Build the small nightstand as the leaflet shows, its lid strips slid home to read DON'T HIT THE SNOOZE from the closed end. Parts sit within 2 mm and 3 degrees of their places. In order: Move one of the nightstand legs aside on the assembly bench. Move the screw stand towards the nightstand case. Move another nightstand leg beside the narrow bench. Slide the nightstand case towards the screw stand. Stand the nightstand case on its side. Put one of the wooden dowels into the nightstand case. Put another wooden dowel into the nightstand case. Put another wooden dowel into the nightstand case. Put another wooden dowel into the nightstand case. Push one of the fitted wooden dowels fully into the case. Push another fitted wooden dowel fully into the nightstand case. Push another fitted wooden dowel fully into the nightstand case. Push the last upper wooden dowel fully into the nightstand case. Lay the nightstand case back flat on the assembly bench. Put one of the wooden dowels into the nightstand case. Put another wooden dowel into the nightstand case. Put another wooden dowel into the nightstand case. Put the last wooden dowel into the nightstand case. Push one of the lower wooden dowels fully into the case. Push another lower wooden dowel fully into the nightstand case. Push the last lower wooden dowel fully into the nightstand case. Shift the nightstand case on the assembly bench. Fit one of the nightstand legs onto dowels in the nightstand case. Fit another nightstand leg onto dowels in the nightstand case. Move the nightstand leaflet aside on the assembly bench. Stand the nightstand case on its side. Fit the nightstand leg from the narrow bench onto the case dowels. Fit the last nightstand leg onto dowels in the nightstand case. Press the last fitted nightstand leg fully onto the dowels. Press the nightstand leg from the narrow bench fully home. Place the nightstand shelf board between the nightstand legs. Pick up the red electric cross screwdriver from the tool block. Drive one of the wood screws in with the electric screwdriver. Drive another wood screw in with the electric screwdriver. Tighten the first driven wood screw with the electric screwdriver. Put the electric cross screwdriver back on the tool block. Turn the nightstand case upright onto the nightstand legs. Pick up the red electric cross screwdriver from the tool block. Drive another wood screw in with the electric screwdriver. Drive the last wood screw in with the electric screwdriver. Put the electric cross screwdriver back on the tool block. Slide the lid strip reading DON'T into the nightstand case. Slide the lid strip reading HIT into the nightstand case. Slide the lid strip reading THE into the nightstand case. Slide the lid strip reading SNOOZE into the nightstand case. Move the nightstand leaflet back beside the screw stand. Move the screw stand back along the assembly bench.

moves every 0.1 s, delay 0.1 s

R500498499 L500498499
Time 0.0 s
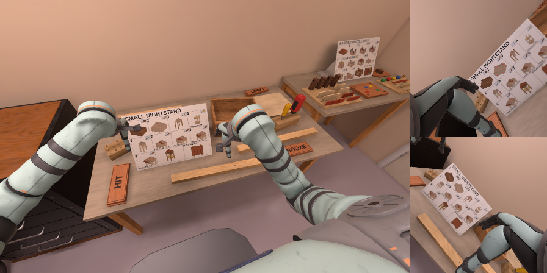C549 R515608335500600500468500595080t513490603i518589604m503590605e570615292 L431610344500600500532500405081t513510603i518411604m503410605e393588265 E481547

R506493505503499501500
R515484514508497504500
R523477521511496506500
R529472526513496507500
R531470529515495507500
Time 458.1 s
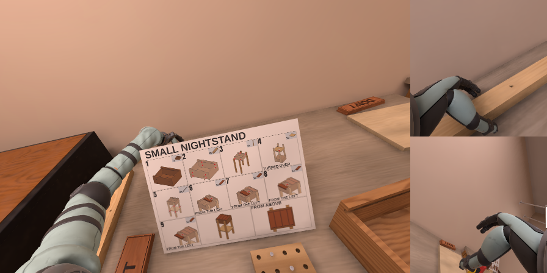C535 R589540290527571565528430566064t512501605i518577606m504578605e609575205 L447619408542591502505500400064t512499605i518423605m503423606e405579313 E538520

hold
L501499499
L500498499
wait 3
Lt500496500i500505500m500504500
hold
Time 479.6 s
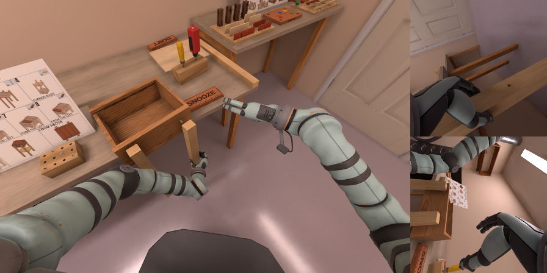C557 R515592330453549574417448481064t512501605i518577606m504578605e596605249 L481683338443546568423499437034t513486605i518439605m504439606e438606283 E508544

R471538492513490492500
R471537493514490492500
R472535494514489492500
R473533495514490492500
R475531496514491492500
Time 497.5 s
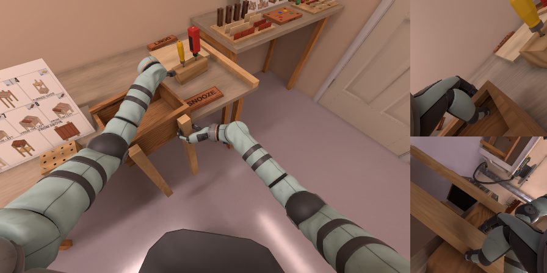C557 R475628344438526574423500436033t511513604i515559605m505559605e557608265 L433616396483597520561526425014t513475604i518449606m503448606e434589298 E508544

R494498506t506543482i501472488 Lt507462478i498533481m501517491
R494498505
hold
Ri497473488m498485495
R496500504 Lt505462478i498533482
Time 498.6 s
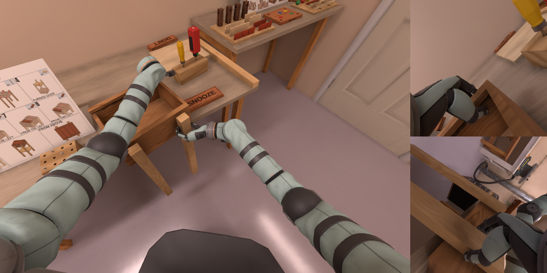C557 R474628346438527574423500436033t512512604i518557605m503558604e555607266 L433616397483596520561526426013t512473604i518447607m500447606e434589298 E508544

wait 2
R497499503t502525495i499486496m500492498
Rt500499500i500499500m500499500 L505498496
Ri500501500m500501500
Rt500499500i500502500m500502500
R500498500t500499500i500502500m500502500
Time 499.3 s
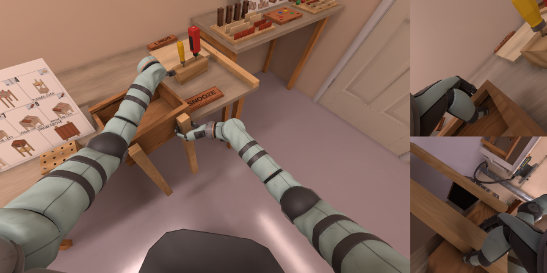C557 R473629346438527574423500436037t512509604i518559605m503560605e554606266 L433616396483597520561526425013t512473604i518447607m500447606e434589298 E508544

Rt500498500i500502500m500502500
Rt500496499i500508500m500508500
Rt500493500i500514500m500515500
Rt500492500i500515500m500521500
Rt501495500i500509500m500519499
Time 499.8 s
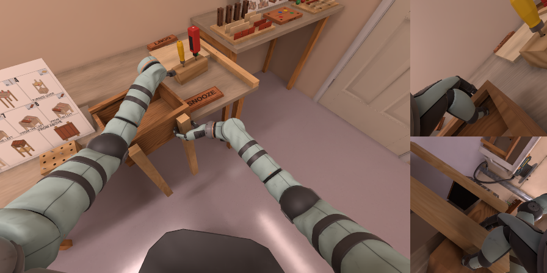C557 R473629346438527574423500436054t512504604i518571605m503570605e553606267 L433616396483597520561526425013t512474604i518448607m500447606e434589297 E508544

Rm500515499
hold
hold
Rm500500501 Li498532483m504516492
Rm500498501
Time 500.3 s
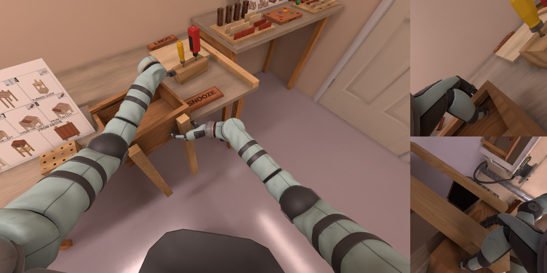C557 R473629346438526574423500436069t513500604i518577605m503587604e553606267 L433616396483597520561526425014t512474604i518448607m500448606e434589297 E508544

Rt500501501m500496502
R502498497t500501500m500495501 L502497497
R506497493m500494501 L504497495t506461477
R511495488m500495500 L505497493
R516492482m500495500 L506497492
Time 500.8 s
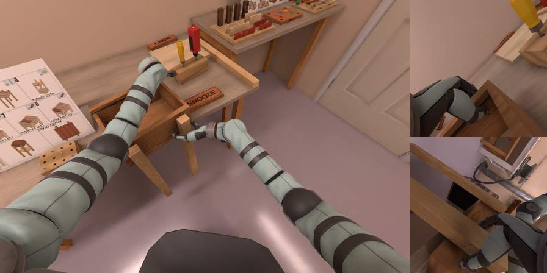C557 R475628343438527574423500436065t513501604i518577605m504581605e557608264 L434616395483597520561526425014t513474604i518448607m504447606e434590296 E508544

R518491478 L507497490
R518490476 L507498489
R515492481e521503492 L506499490i497533482m500518491
R507495491e512499499
hold
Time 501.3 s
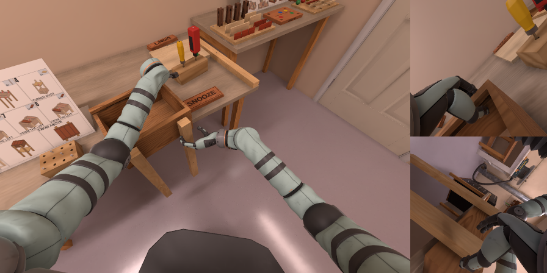C557 R482625335439527574423500436063t513501604i518577605m504578605e567612258 L436616393483596521561527425013t513473604i519447607m503446606e435593295 E508544

R500498499
hold
L500497498
hold
hold
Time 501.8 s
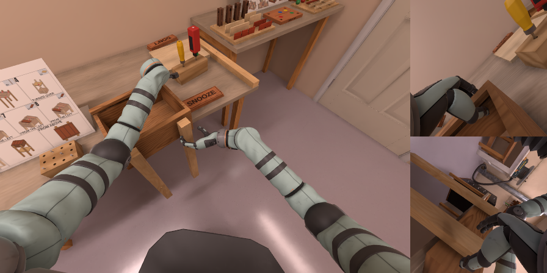C557 R482625335438527574423500436063t513501604i518577605m504578605e568611258 L436616392483597520561526425014t512474604i519448607m502447606e435593295 E508544

hold
hold
Lt507462477i497531483m503517492
hold
hold
L501497499
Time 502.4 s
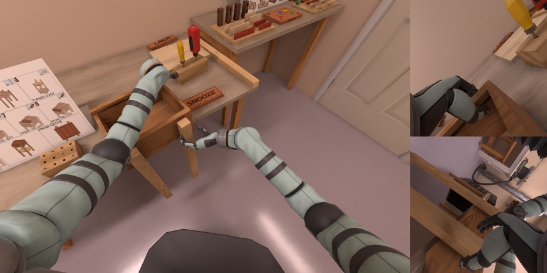C557 R482625335438527574423500436063t513501604i518577605m504578605e568611258 L436616392483597520561526425014t513474604i519449606m506448606e435593295 E508544

Lt505466483i497525488m498515493
Lt502486496i499510497m499506498
Lt500501500i500499500m500499500
hold
Lt500501500i500498500m500498500
Lt500501499i500498499m500498499
Lt500503499i499495499m500495499
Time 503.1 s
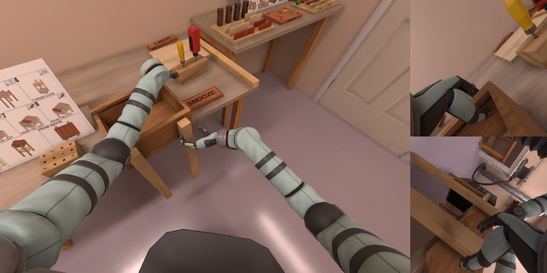C557 R482625335438526574423500436063t513501604i518577605m504578605e568611258 L436616393483597520561526425019t513478605i519446607m506446607e435593296 E508544

Lt500508500i499490499m499491499
Lt500512500i499487499m498487499
Lt500509501m498491500
hold
Li500499500m499499500
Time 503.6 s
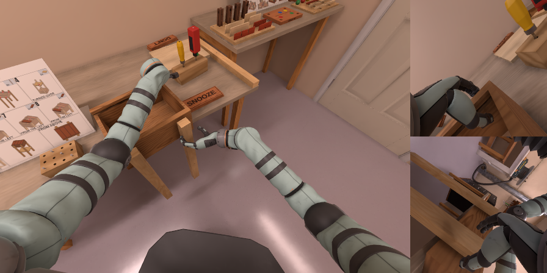C557 R482625335438527574423500436063t513501604i518577605m504578605e568611258 L436616393483596520561526425042t513488604i518433605m505433605e435593296 E508544

hold
Lt500499500
R500498498
R500494495 L501495497
R500489492 L503491495
R499482486 L503487495
R498476481 L503484495
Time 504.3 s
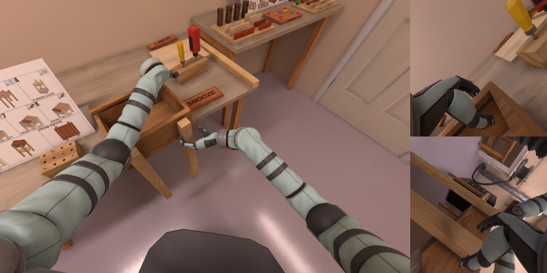C557 R482623333438526574423500436063t513501604i518577605m504578605e569612258 L437614392483596520561526425044t513489605i518432605m504432605e435593295 E508544

R497469476 L504477495
R496463471 L504471494
R496460470 L504466495
R496461469 L503463496
R496461469e503498502 L502464497
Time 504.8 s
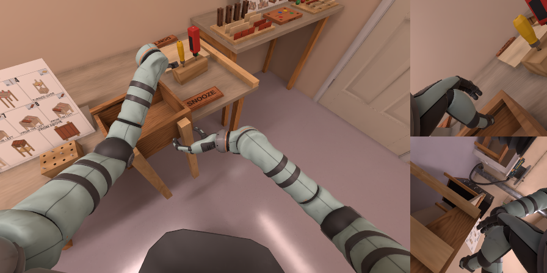C557 R480606320439527574423500436063t513501604i518577605m504578605e577610257 L439602390483596520561526425044t513489605i518432605m504432605e437592297 E508544

R496462471e499499503 L501467498
R496468475 L500473499
R497475481 L500479499
R498485489 L500487499
hold
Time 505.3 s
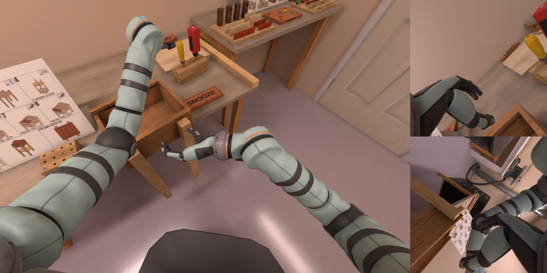C557 R478588306439527574423500436063t513501604i518577605m504578605e577609258 L439586389483597520561526425044t513489605i518432605m504432605e440586300 E508544

R500498498 L500498499
hold
L500497499
R500493499e512482509 L500491498e497491500
R500484498501500500500e524458517 L500482497501500500500e496480498
R500476497e527442518 L501474497e498470496
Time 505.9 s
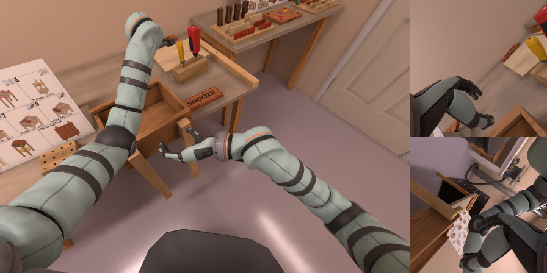C557 R478587306438527574423500436063t513501604i518577605m504578605e579607261 L439585390483596520561526425044t513489605i518432605m504432605e440585301 E508544

R500473497e523437517 L501472497e500466496
R500474498e518439514 L500473498e500466497
R500478500e514444510 L500478500e499468497
R500482500e511447508 L500483500e499470496
R500486501e509448506 L500488500e499472495
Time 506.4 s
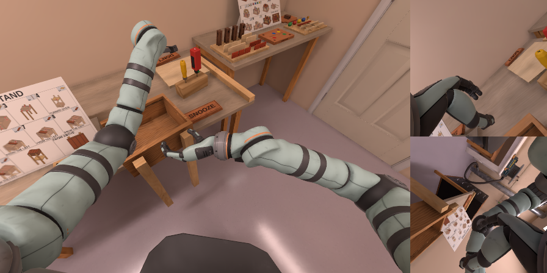C553 R479587313439526575423500436063t513501604i518577605m504578605e591590276 L440585397483596521561527426044t513489605i518432605m504432605e441582306 E508544

R501493500499500500500e506455507 L501494500499500500500e499480496
Re504474506 L500499499e500491499
L500501499
hold
hold
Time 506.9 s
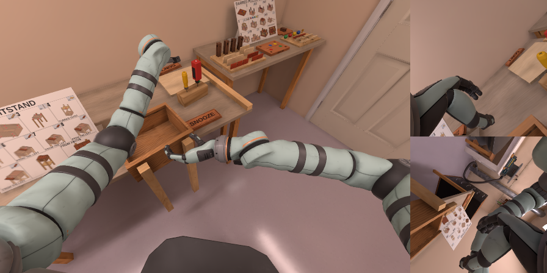C552 R480592317439526574423500436063t513501604i518577605m504578605e595580282 L441590401483597520561526425044t513489605i518432605m504432605e441581308 E508544

hold
B500503500
B500509499
B500517499
B499526498
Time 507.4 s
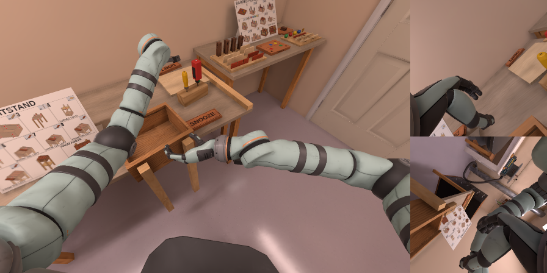C552 R480591317438526574423500436063t513501604i518577605m504578605e593580282 L441589401482596520561527425044t513489605i518432605m504432605e440581308 E508544

B499534498
B500541497
B500548497
B499554497
B499559496
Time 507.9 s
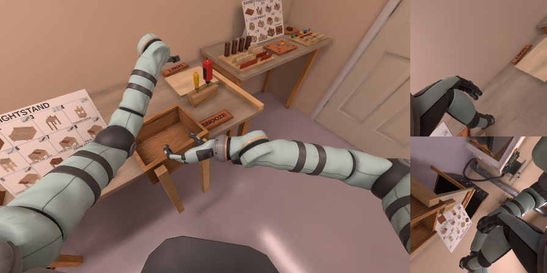C552 R480591317439526574423500436063t513501604i518577605m504578605e594580282 L441589401483596520561526425044t513489605i518432605m504432605e440581308 E508544

B500563496
B500566496
B499568496
B499570495
R499498498 B499570495
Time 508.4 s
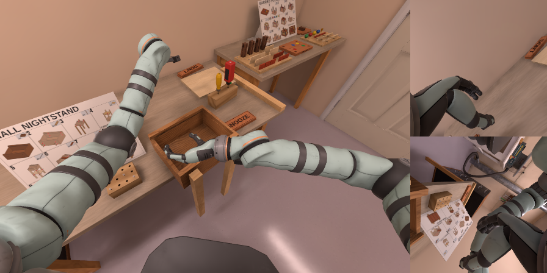C552 R480591317439526574423500436063t513501604i518577605m504578605e594580281 L441590401483597520561526425044t513489605i518432605m504432605e441581308 E508544

B500568495
B500566496
B499564496
B499560496
B500555496
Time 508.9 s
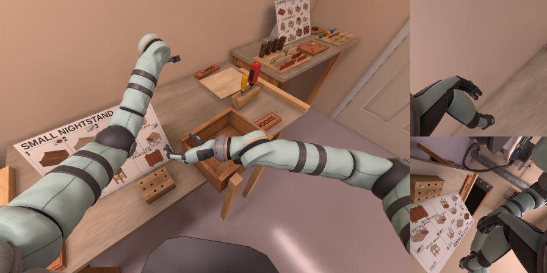C552 R480591317439526574423500436063t513501604i518577605m504578605e592580281 L441590401483597520561526425044t513489605i518432605m504432605e438581308 E508544

B500549497
B499543498
B499536498
B500528498
B500520498
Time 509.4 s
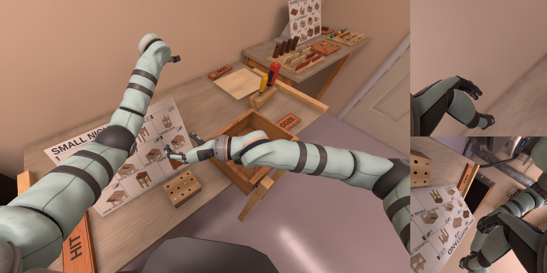C552 R480591316439527574423500436063t513501604i518577605m504578605e596580281 L442590401483597520561526425044t513489605i518432605m504432605e442581308 E508544

B500512499
hold
hold
L497494498502500495500t500501500i500499500m500499500
L489490498504500489500
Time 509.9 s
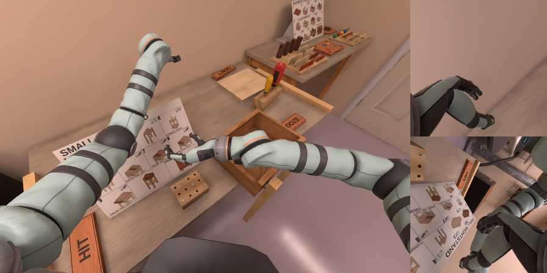C552 R480591317439526574423500436063t513501604i518577605m504578605e595580281 L441590401483597520561526425044t513489605i518432605m504432605e442581308 E508544

L483489498506501486500
L481488498507502484500
L481487496507502483500
L482485495506502483500
L482485493506502484500
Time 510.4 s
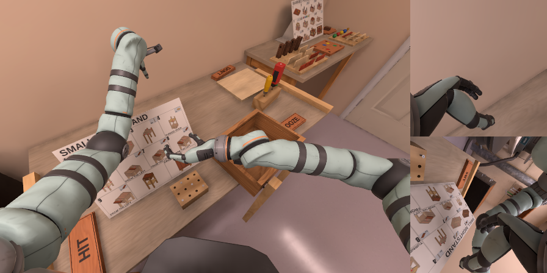C552 R480591317439526574423500436063t513501604i518577605m504578605e595580281 L433584400512594531565516426046t513490605i518432605m504431605e433585306 E508544

L482485492506502484500
L480486490506503484500
L479485488506504484500
L479484484506504484500
L478484481505505483500e486504495
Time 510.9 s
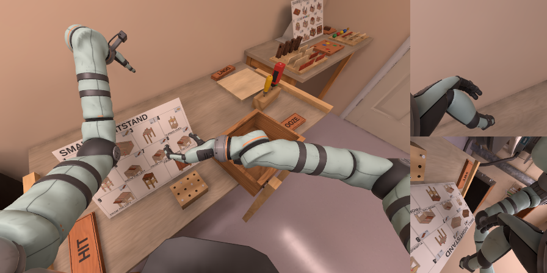C552 R480591317439526574423500436063t513501604i518577605m504578605e595580281 L424577397539583539564505424046t513490605i518432605m504431605e428588304 E508544

L478484477505506484500
L477484473504507485500
L477483466501509486500
L478485459499511489500
L484490454495511495500
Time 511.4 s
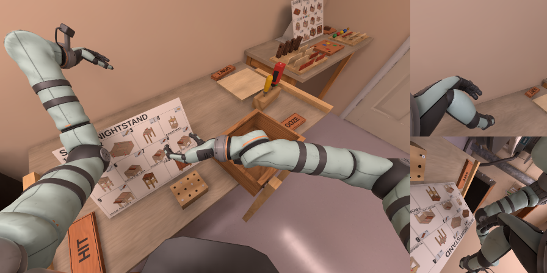C552 R480591317439526574423500436063t513501604i518577605m504578605e595580281 L411567381569563536552492415046t513490605i518432605m504431605e420590300 E508544

L490495454490511500500e471499489
L497500460487510505500e456500479
L503505467486509508500e448497473
L508509474485507509500e452491473
L511512480485505510500e460485478
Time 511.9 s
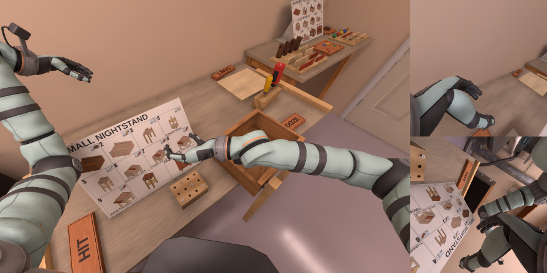C552 R480591317439526574423500436063t513501604i518577605m504578605e595580282 L408568359569572511538477410046t513490605i518432605m504431605e398589289 E508544

L514513484485504511500e468481483
L516515487485504511500e473478488
L516515489486503511500e478475493
L516517491486502511500e484474498
L516517493486502512500
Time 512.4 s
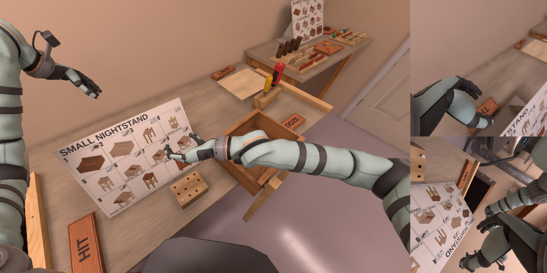C552 R480591317439526574423500436063t513501604i518577605m504578605e595580282 L414575352554583488538463415046t513490605i518432605m504431605e386580283 E508544

L517517495486501512500
L518517497486501512500
L518517497487501511500e505478514
L515514498490500510500e507482514
L510510499493500508500e507487512
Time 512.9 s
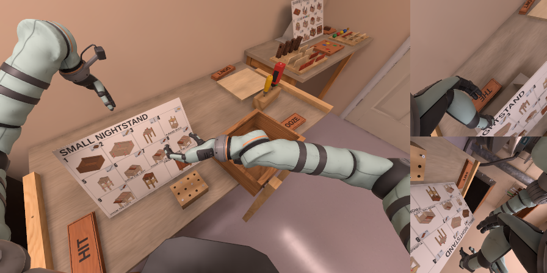C552 R480591317439526574423500436063t513501604i518577605m504578605e595580281 L423586349534587464545451425046t513490605i518432605m504431605e384567288 E508544

L506505499496500504500
hold
hold
hold
hold
